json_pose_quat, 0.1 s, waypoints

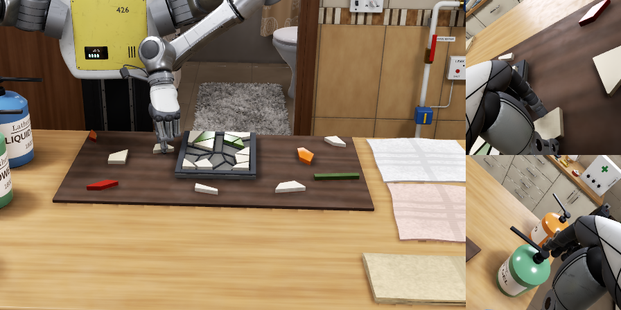R 614 -239 321, 0 0 -100, 100 0 0, 104, tips 9 -10 133, 25 112 135, 7 113 135, -11 113 131. L 559 128 26, 0 0 -100, -98 -17 0, 17, tips 15 -27 134, 17 -74 135, 6 -47 77, -11 -43 69. Base. Camera 2103 89 733, -89 13 -43, 13 99 1
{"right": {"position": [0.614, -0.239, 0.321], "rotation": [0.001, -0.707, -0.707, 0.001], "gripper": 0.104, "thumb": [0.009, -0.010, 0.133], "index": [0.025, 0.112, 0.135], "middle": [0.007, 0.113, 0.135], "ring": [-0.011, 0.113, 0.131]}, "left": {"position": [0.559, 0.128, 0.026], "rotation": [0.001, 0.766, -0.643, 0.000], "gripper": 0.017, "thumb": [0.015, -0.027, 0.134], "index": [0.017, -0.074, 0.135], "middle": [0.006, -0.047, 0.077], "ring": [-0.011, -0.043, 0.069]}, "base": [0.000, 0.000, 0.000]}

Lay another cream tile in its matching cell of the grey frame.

{"right": {"rotation": [0.000, -0.707, -0.707, 0.001]}, "left": {"position": [0.559, 0.128, 0.046], "rotation": [0.000, 0.767, -0.641, 0.000], "gripper": 0.003, "thumb": [0.016, -0.038, 0.131], "index": [0.018, -0.063, 0.132], "middle": [0.007, -0.047, 0.073], "ring": [-0.011, -0.043, 0.065]}, "base": [-0.001, 0.000, 0.000]}
